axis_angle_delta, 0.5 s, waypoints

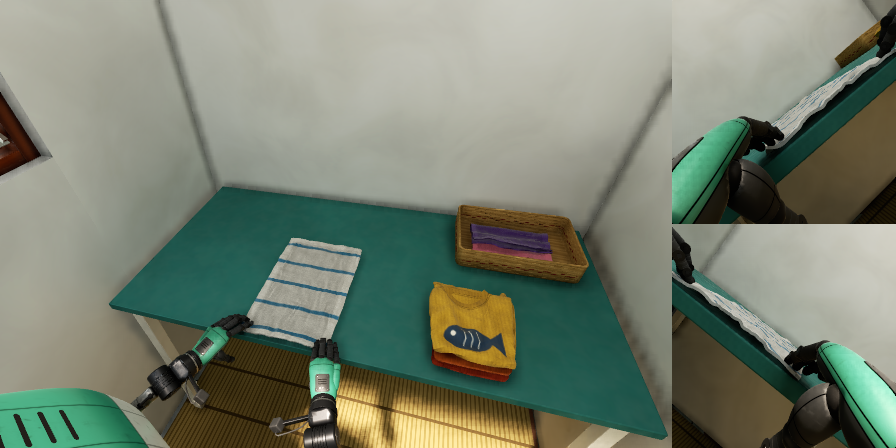R 577 -130 777, 62 21 -75, 71 24 66, 96, tips 15 -12 123, 21 105 124, 4 106 125, -13 107 122, -28 101 104. L 580 121 777, 63 -20 -75, -71 23 -66, 96, tips 15 12 123, 22 -105 124, 4 -106 125, -13 -107 122, -28 -102 103. Base. Camera 146 -350 1651, 74 26 -62, 31 -95 -4

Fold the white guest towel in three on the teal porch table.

right position: -1.0 0.2 -0.9; rotation: 0.31 -0.95 -0.03 9.3; thumb: 0.0 0.0 0.1; index: 0.0 0.0 0.0; middle: 0.0 -0.1 0.1; ring: 0.0 0.0 0.0; little: 0.0 0.3 -0.2
left position: -1.1 -0.2 -1.1; rotation: -0.30 -0.96 -0.01 9.3; thumb: 0.0 0.0 0.0; index: -0.1 -0.1 0.0; middle: 0.0 0.1 0.0; ring: 0.0 0.0 0.0; little: 0.0 0.0 0.0
